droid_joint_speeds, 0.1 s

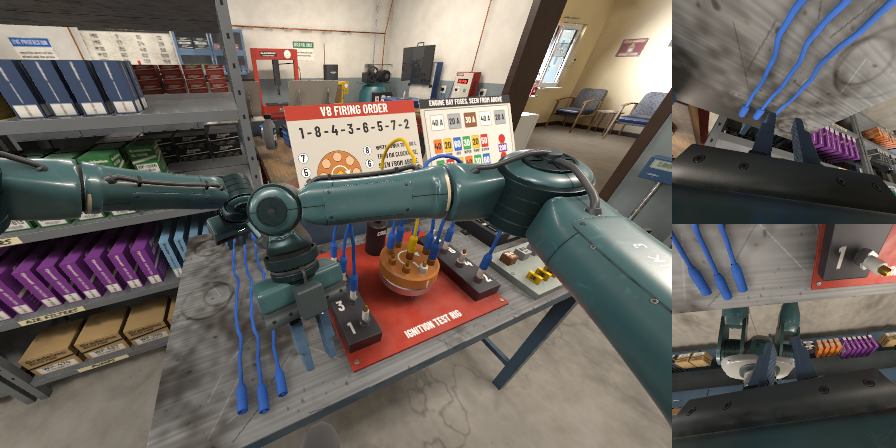R joints 99 7 -95 97 123 -97 62, 294 11 1010, -40 -21 -89, 47 -88 -1, 23. L joints 108 27 -124 82 78 -69 -83, 615 230 963, 40 33 -86, -63 78 1, 23. Torso joints 395. Base. Camera 118 -5 1342, 83 -4 -55, -5 -100 0

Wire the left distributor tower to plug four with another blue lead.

[-0.15, -0.69, -0.06, -0.73, 0.09, 0.08, 0.21, 0.79, -0.18, 0.14, 0.03, -0.39, -0.50, 0.56, -0.69, 0.79, -0.012, 0.000, 0.000, 0.00]
